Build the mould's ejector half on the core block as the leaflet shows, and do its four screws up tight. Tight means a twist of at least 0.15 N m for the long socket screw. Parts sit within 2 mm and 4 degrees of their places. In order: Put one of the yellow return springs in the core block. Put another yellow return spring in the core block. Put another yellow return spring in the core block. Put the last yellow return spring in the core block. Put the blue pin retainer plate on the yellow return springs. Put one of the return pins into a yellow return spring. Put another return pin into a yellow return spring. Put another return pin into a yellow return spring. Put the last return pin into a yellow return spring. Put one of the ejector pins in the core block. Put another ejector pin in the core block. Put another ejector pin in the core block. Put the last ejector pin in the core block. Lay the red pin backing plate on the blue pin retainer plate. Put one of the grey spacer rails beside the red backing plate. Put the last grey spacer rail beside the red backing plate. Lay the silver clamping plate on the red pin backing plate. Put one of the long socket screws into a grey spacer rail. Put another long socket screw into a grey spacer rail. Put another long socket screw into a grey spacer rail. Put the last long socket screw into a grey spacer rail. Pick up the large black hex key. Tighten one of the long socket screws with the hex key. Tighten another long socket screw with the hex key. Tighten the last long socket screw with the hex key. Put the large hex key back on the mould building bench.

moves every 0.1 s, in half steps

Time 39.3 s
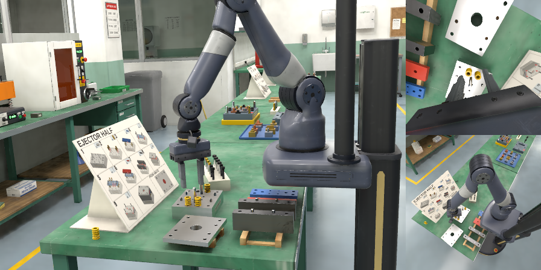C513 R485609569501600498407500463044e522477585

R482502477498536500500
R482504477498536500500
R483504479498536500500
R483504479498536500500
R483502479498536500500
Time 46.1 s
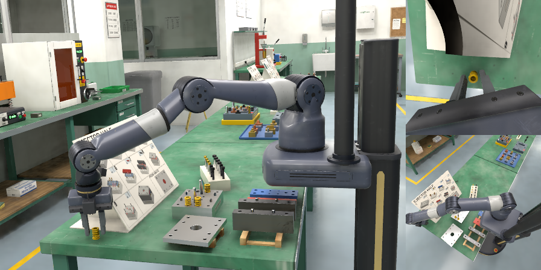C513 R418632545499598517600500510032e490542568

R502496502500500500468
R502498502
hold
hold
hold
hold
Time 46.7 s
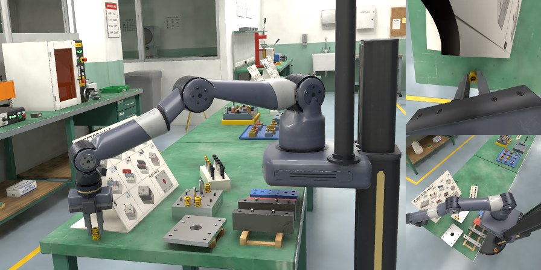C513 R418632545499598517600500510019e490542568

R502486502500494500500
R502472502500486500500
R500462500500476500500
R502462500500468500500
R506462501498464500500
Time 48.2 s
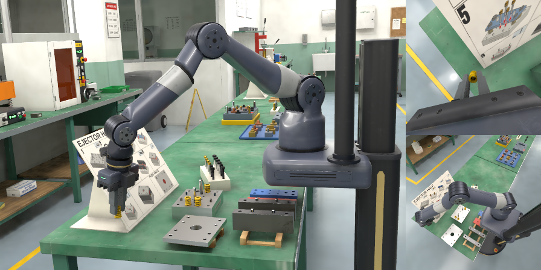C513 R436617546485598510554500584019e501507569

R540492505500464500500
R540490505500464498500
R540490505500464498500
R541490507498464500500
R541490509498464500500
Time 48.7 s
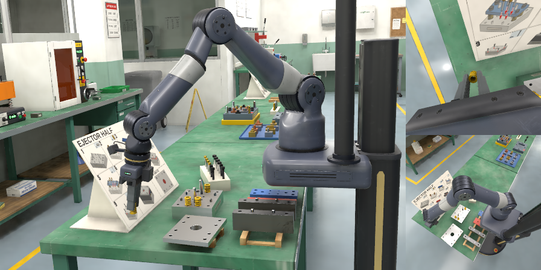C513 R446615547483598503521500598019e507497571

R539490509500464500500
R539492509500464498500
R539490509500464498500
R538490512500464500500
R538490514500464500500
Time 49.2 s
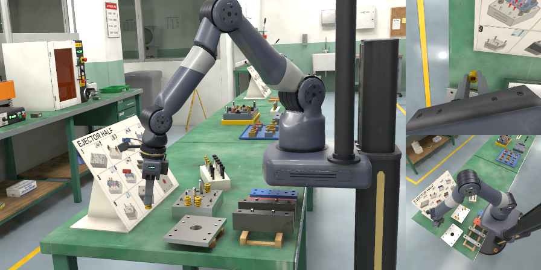C513 R456613550483598497487500599019e512490574

R539490516500462500500
R537490518500464500500
R535492519500464500500
R533492519500466500500
R529492518500470500500
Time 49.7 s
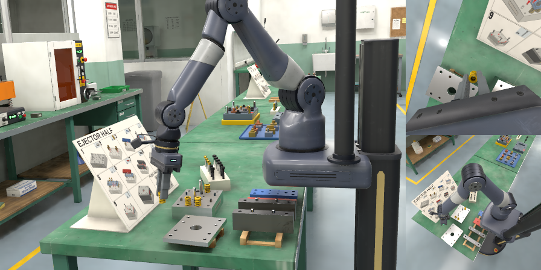C513 R465611554484598493457500590019e516484578

R517492512500482500500
hold
hold
hold
R512496509500486500500
R525492519500472500500
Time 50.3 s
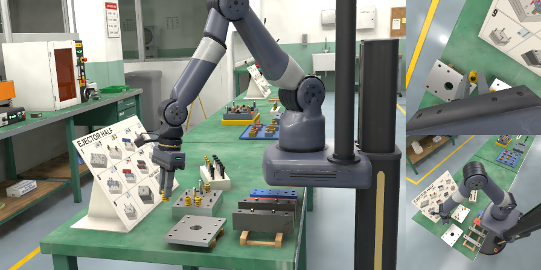C513 R468611556485599491447500585019e518482580

R529490526500466500500
R529490528500464498500
R528490531500464498500
R528492531500464500500
R524492531500464500500
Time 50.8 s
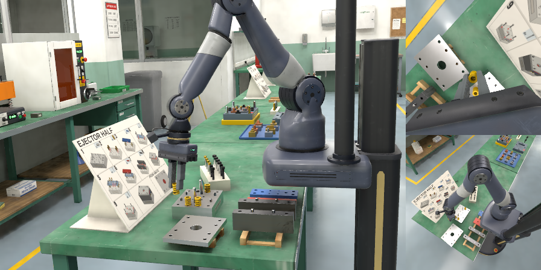C513 R475608563489599486422500562019e521478586

R522490534500462500500
R523490536500462500500
R521492536500464500500
R521492536500464500500
R519492537500464500500
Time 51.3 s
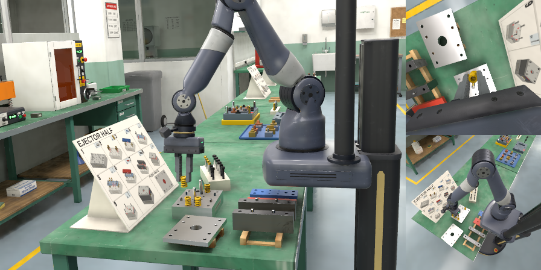C513 R480606572495598484405500531019e523475592

R517492537500462500500
R515492538500464498500
R515492540500464498500
R515492540500464500500
R513492538500462500500
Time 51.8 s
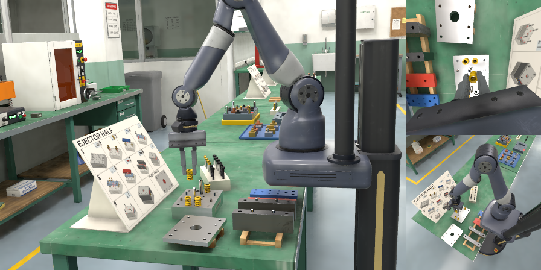C513 R484605582501598482400501500019e525473599

R513492538500462500500
R513492540500464500500
R511492540500464500500
R509492541500464500500
R509492541502464500500
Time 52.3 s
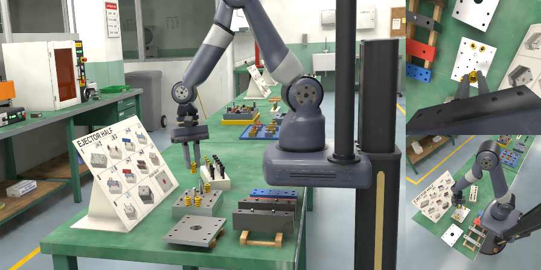C513 R487602594507598484407500462019e526472604

R511494540500464500500
R511496540500464500500
R509508541500464500500
R509526537500466500500
R505560523500478500500
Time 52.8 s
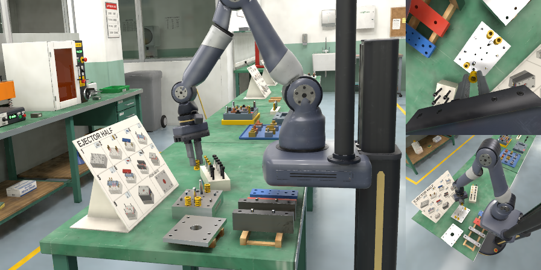C513 R489604604512598487425500434019e524474609

R502584510
R502576502
R502552500
R502526500
hold
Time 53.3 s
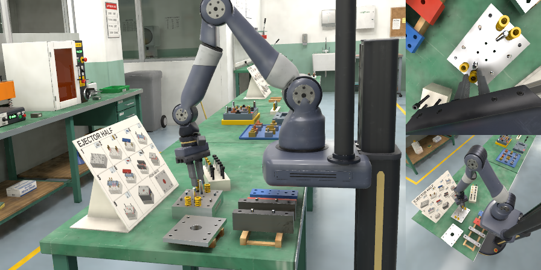C513 R489621605513598487428501431019e511484611

hold
hold
hold
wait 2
R502502502
R502504502
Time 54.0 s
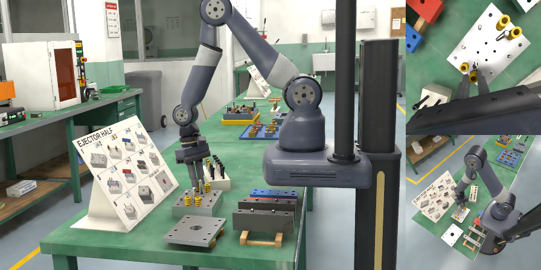C513 R489621605512598488427500431019e511484611

R502506502
R500506500
R500504500
R500502502
hold
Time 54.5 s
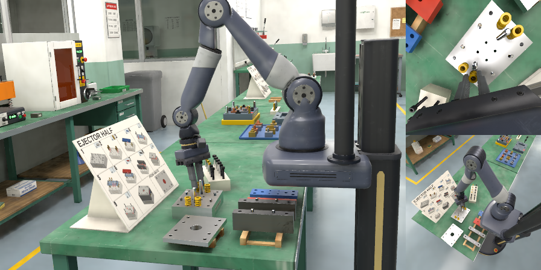C513 R489623605512598488427500431019e510485611

R502500500
hold
R504500499
R504500501
hold
R500500502
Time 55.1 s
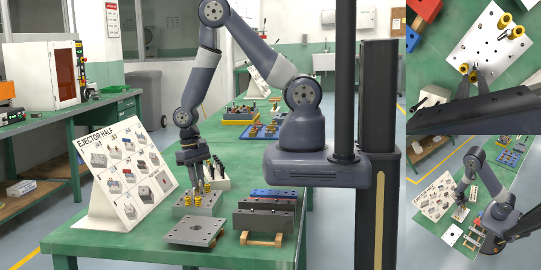C513 R490623605512598488427500431019e509486611

hold
R500502502
R502506500
R502504500
hold
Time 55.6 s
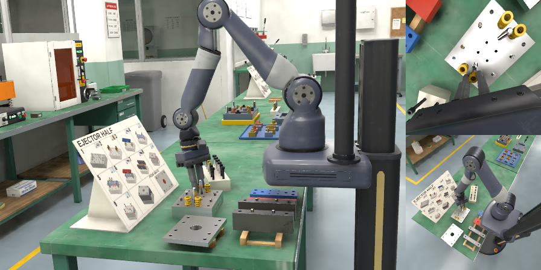C513 R489624605512598488427500431019e509486611

hold
R502500502500500500514
R502498502500500500507
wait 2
R500500500
hold
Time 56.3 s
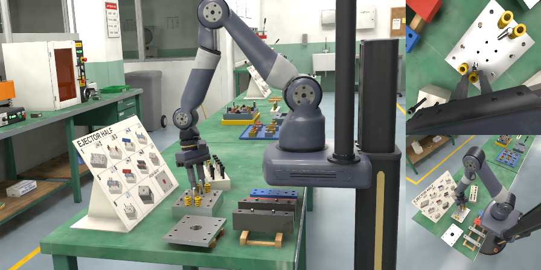C513 R489624605512598488427501431026e509486611

hold
hold
R502484502
R502470502
R502456502
R502450500
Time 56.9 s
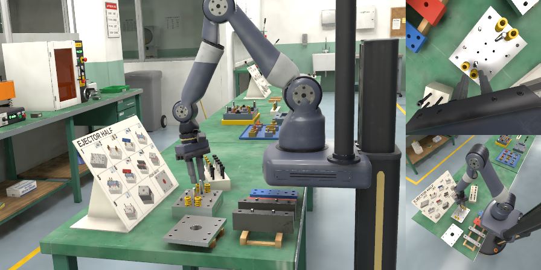C513 R489617605512598488427500431026e513482610

R502456500
R500468500
R500484502
R500494502
hold
hold
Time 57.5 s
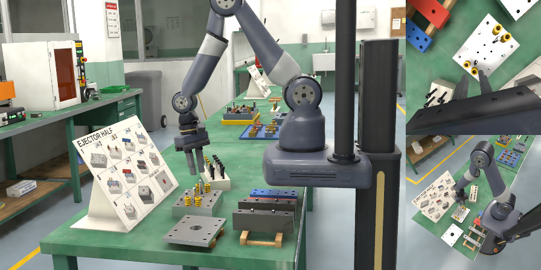C513 R489611605512598488427500431026e519478610

B500497500
B500488500
B500476500
B500463500
B500453499
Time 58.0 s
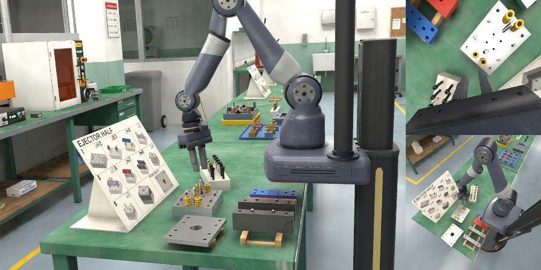C513 R492611617513598488427501431026e521478619

B500445499
B500440499
B500437500
B500438500
B500440499
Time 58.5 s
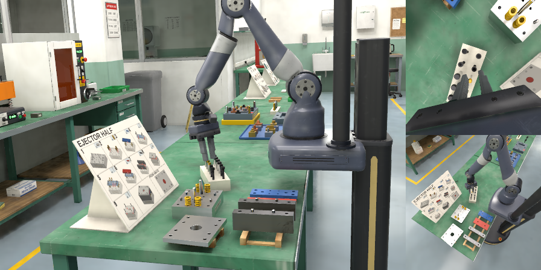C513 R500611647512598487427500431026e529478651

B500447499
B500455500
B500465500
B500477500
B500490500
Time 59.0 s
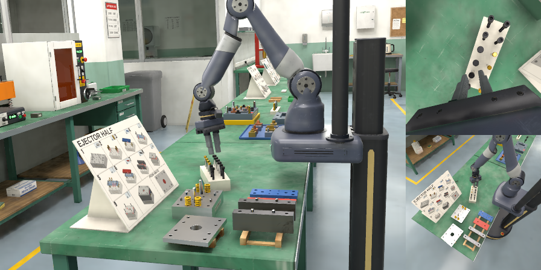C513 R506611669512598487427500431026e534478672

hold
hold
R508500480500496502540 B500500500
R517500459500492502540
R524502435503488503539
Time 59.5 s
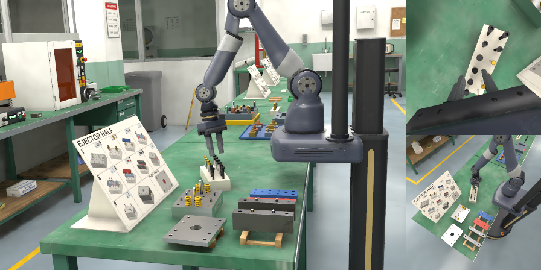C513 R508611662512599489430500428044e535477670

R530502419505484503500
R536502409503482503500
R538502409503482505500
R543502412503482505500
R547502413501482504500
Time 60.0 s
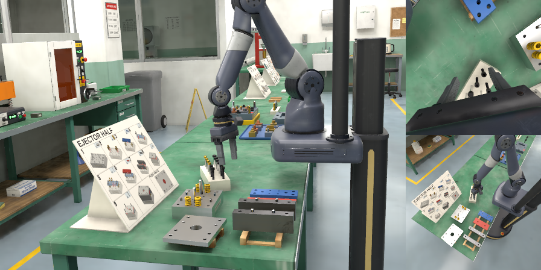C513 R517612640509599494442501419070e540475652

R550504416501482504500
R555504417501482506500
R560502422501482506500
R565502425501482504500
R567502427501482504500
